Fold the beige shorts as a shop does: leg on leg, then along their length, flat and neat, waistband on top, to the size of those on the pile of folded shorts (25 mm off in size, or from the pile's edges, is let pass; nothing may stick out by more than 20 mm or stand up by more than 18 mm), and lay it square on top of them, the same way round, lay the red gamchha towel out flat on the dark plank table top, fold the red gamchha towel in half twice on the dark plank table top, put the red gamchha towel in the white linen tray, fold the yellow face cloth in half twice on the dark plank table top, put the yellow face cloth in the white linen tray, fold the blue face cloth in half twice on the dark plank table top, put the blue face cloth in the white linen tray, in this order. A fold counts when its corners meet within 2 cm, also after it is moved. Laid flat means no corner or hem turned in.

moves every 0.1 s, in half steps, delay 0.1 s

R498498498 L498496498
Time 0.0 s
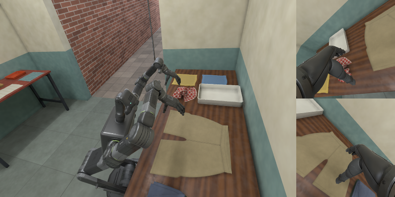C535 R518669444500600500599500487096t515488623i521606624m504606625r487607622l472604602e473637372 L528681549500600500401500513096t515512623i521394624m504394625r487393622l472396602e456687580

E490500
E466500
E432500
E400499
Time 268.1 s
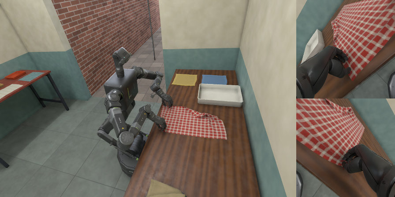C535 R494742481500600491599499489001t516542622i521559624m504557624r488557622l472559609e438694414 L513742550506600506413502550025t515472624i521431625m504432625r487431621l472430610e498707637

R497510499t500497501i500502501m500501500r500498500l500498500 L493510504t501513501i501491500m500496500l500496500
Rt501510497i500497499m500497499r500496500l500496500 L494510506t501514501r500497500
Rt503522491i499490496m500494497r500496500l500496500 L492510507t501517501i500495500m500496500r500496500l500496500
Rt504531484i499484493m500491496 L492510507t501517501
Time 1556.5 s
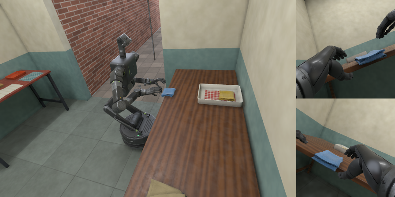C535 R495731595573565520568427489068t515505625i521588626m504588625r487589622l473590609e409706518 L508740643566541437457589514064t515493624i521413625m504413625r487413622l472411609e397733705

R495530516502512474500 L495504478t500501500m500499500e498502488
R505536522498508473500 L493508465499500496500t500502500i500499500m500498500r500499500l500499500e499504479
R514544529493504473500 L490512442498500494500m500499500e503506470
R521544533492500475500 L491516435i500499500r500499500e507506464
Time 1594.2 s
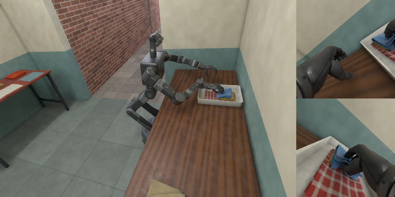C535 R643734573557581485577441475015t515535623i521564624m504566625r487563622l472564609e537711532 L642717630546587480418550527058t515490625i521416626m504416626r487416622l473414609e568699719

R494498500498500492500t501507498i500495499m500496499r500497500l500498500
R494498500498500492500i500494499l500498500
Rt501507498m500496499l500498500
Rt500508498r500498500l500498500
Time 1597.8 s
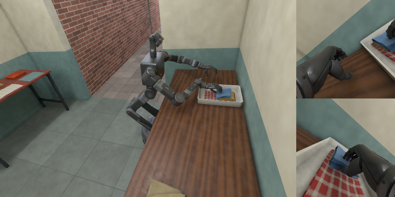C535 R639733574559579485576439475029t515525624i521568625m504570625r487569622l473572609e536712531 L642717630546587480418550527058t515490625i521416626m504416626r487416622l473414609e568699719

R494494500t500497500i500503500m500502500r500503500l500503500
R494494500499500496500
R494494500t500498500m501502500
R494494500t500498500i500502500m501503500r500502500l500502500
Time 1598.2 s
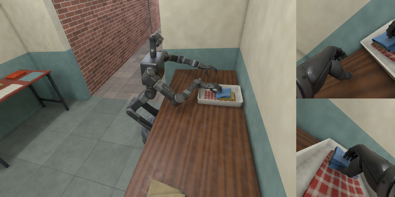C535 R638732575561578484574437476035t515522624i521572625m504572625r487573622l473575609e535713531 L642717631546587480418550527058t515490625i521416626m504416626r487416622l473414609e568699719

R494494500t500497500i500502500r500502500l500502500
R494494500t500497500i500503500m500503500r500503500l500503500
R494492500
R494492500t500497500i500503500m500503500r500503500l500503500
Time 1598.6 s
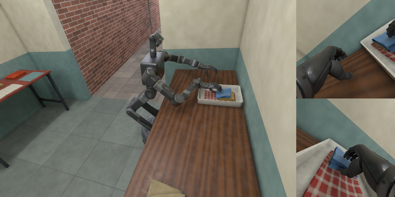C535 R637731575561578484574437476041t515519624i521575625m504575625r487575622l473577609e535713530 L642717631546587480418550527058t515490625i521416626m504416626r487416622l473414609e568699719

R492492501501500502500
R492492501501500504500t500497500i500503500m500503500r500503500l500503500
R492492501
R492492501501500504500t501497500i500503500m500503500r500503500l500503500
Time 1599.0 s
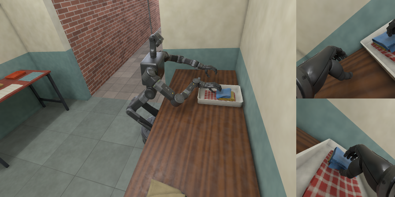C535 R636730575560579484575438476047t514516624i521578625m504578626r487579622l473581609e535713530 L642717630546587480418550527058t515490625i521416626m504416626r487416622l473414609e568699719

R492492501503500503500
R492492501504500505500t500497500i500503500m500503500r500503500l500503500
R492494501502500506500
R492494501502500506500t500497500i500503500m500502500r500502500l500502500
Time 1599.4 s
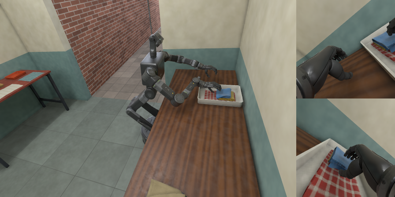C535 R635729576557581486577441475053t515513624i521581625m504581626r487582622l472584609e535712530 L642717630546587480418550527058t515490625i521416626m504416626r487416622l473414609e568699719

R494494502501500504500
Ri500501500
hold
R497498499
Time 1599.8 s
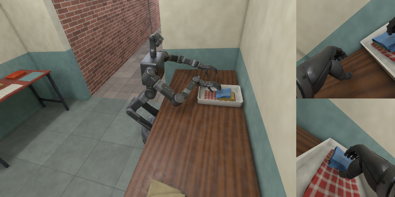C535 R634729576556582486578443474057t515511624i521583625m504583625r487583622l472585609e535712530 L642717630546587480418550527058t515490625i521416626m504416626r487416622l473414609e568699719

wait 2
R495500491
R493502485t500501500i500499500m500499500l500499500
R490502476
R488504470r500499500
R487504464
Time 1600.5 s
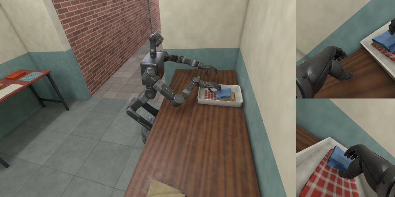C535 R633729574556582486578443474056t515511624i521582625m504582626r487583622l472585609e534712528 L642717631546587480418550527058t515490625i521416626m504416626r487416622l473414609e568699719

R487504466499500498500t500501500l500499500e483496472
R487504466i500499500
R488506468
R489504472
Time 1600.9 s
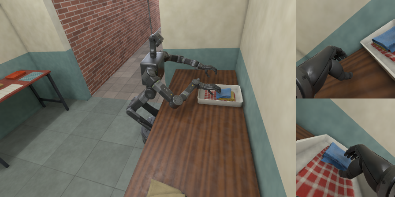C535 R631730567556581485578442475055t515512624i521582625m504582626r487582622l472584609e530712522 L642717630546587480418550527058t515490625i521416626m504416626r487416622l473414609e568699719

R491502478
R494500487
R496500495
hold
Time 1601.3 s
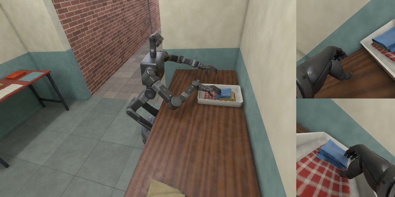C535 R630731563556582486578442475055t515512624i521581625m504582626r487582622l472583609e527712519 L642717630546587480418550527058t515490625i521416626m504416626r487416622l473414609e568699719

hold
Rl500501500
hold
R497498499t500498500i500502500m500501500r500502500l500502500
R499500496
Rt500497500i500503500m500503500r500503500l500502500
R500500494
Rt500497500i500502500m500503500r500502500l501502500
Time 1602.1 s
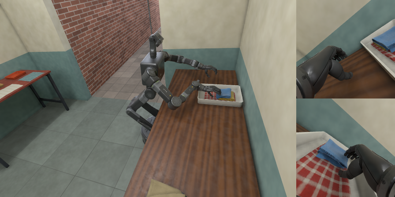C535 R630732563556582486578442475058t515510624i521583625m504583625r487584622l472586609e527712519 L642717630546587480418550527058t515490625i521416626m504416626r487416622l473414609e568699719

R500500494t500498500i500502500
R503500495t500498500i500502500m500502500r500502500l500502500
R503500495
R503498495t500498500i500502500m500502500r500502500l500501500
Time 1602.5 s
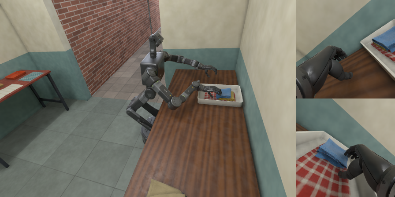C535 R631732562556582485578442475064t515508624i521586625m504586625r487586622l473589609e527712519 L642717630546587480418550527058t515490625i521416626m504416626r487416622l473414609e568699719

R503498495m500501500l500501500
R504500492m500501500
R504500494
R504500494
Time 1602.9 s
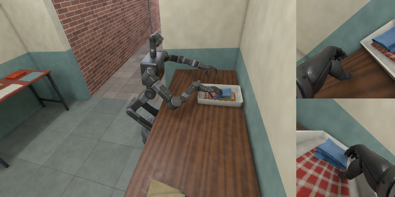C535 R632733561556582485578442475067t515506624i521588625m504588625r487588622l472590609e527712519 L642717630546587480418550527058t515490625i521416626m504416626r487416622l473414609e568699719

R504500494
R504500494
R506500494
R506500494
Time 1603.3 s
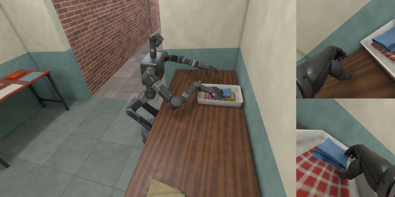C535 R633733560556582486578442475067t515506624i521588625m504588625r487588622l472589609e528712519 L642717630546587480418550527058t515490625i521416626m504416626r487416622l473414609e568699719

R508500491
R508500493
R508500493
R505500496
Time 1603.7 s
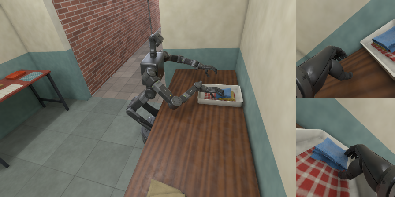C535 R635733558556582486578442475067t515506624i521588625m504588625r487588622l472589609e528711520 L642717630546587480418550527058t515490625i521416626m504416626r487416622l473414609e568699719

R503498495
hold
hold
hold
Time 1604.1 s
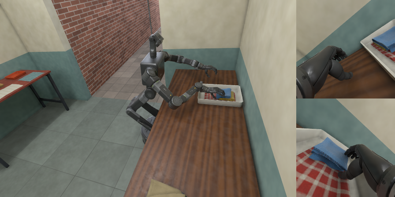C535 R636734558556582486578442475067t515506624i521588625m504588625r487588622l472589609e529711520 L642717630546587480418550527058t515490625i521416626m504416626r487416622l473414609e568699719

R497498499
R497500497
R496500495
R495502491e499492492
R496500493499500503500e499492492
R498500494e501494496
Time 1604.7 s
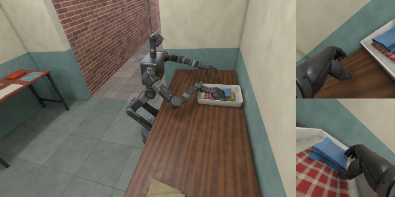C535 R636734557556582486578442475067t515506624i521588625m504588625r487588622l472589609e528711519 L642717631546587480418550527058t515490625i521416626m504416626r487416622l473414609e568699719

R503498495
R507498496t499499500
R507496496
R507496496t499499500
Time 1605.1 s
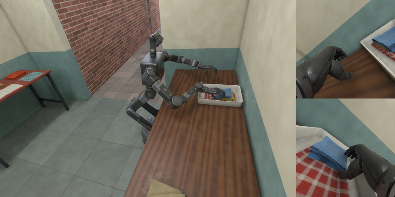C535 R636734556555582485578443475067t515506624i521588625m504588625r487588622l472589609e529710519 L642717631546587480418550527058t515490625i521416626m504416626r487416622l473414609e568699719

R505496496
R503494497
R501490497
R501490497
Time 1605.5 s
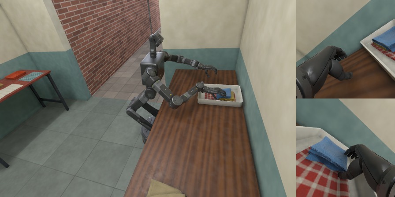C535 R638734556555582485578443475068t515505624i521588625m504588625r487588622l472589609e530709519 L642717630546587480418550527058t515490625i521416626m504416626r487416622l473414609e568699719

R499492498
hold
hold
hold
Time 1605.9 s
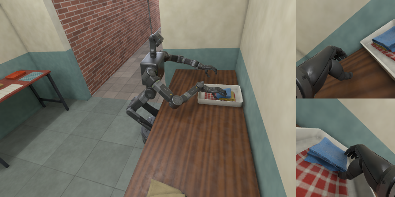C535 R638733556555582485578443475068t515505624i521588625m504588625r487588622l472589609e530709519 L642717630546587480418550527058t515490625i521416626m504416626r487416622l473414609e568699719

R497496499501498497500
R500494500
R501492497
R502490499
R502490499
